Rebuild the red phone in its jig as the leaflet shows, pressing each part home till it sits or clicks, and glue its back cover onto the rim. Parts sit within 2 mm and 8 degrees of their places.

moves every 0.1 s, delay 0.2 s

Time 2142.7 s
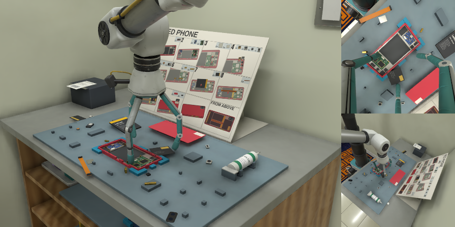C520 R488596446496599510545493589124t500431700i559534700m441534699e515484359

hold
hold
hold
hold
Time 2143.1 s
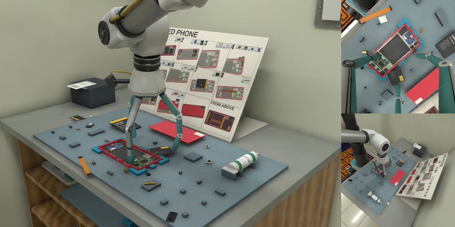C520 R488596446496599510545493589124t500431700i559534700m441534699e515484359

Rt500502500
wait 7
R500499498502503498500
R501494497503506498500
R501493498t500501501
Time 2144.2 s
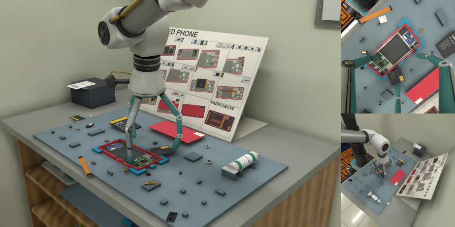C520 R488596446496599510545493589124t500432699i559534700m441534699e515484359

hold
R499498499501501499500t500499500
R498501500
R498505500t500499499
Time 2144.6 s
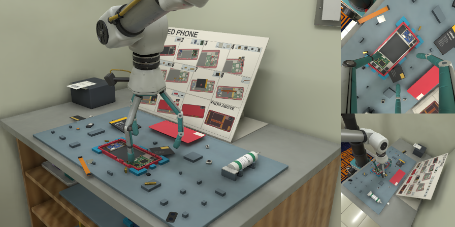C520 R488594445498599512550491586123t500433700i559534700m441534699e515484356

R498509500499500501500
R497509501499497501500
R496507501499495500500
R496506501500495500500
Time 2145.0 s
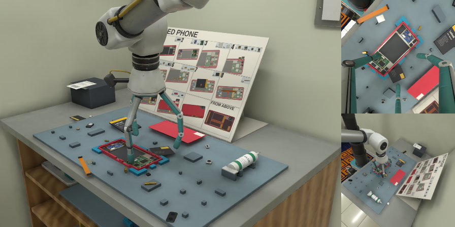C520 R488595445498599512550491586124t500432699i559534700m441534699e515485356

R497505500t500500501
Rt500500501
hold
hold
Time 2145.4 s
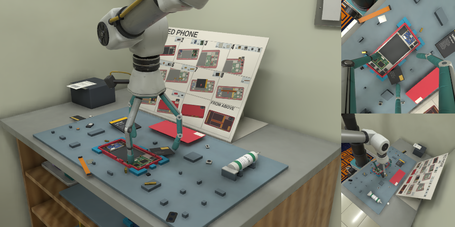C520 R488596446496599510546493589124t500432699i559534700m441534699e515485358

hold
hold
Rt500500501
hold
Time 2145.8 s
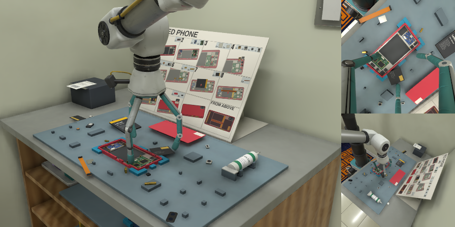C520 R488596446496599510546493589124t500432699i559534700m441534699e515485358

hold
hold
hold
hold
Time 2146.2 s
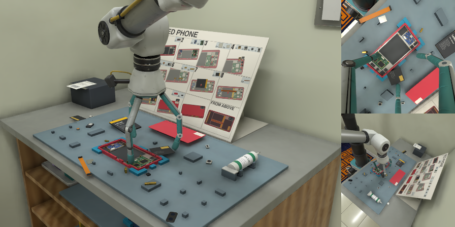C520 R488596446496599510546493589124t500432700i559534700m441534699e515485358

hold
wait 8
R499504498
R500499498502503498500e501498497
R501495497503506498500
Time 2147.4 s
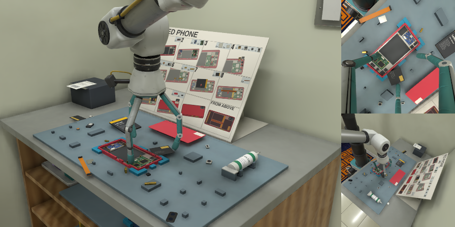C520 R488596446496599510546493589124t500431700i559534700m441534699e515485358

R501494497
hold
R499498499501501499500t500500499
R498500500
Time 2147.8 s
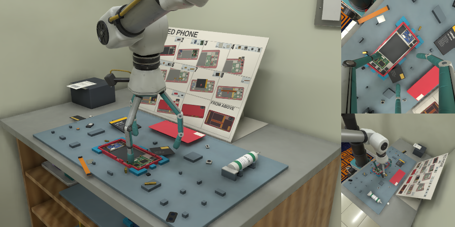C520 R488594445498599512550491586124t500431700i559534700m441534699e515484357

R498505500
R498509500499500500500
R497510500499497501500
R496507502499494501500
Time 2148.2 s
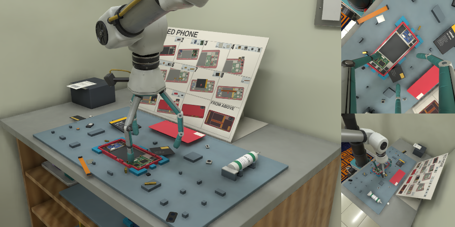C520 R488595445498599512550490586124t500432699i559534700m441534699e515484356

hold
Rt500500501
R498505499501499499500
Rt500501501
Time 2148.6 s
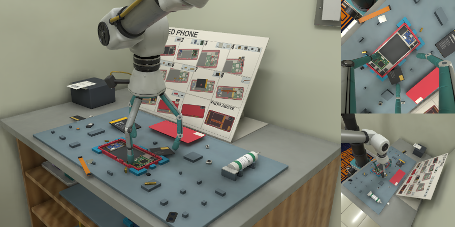C520 R488596446496599510546493589124t500431699i559534700m441534699e515484358

hold
hold
hold
hold
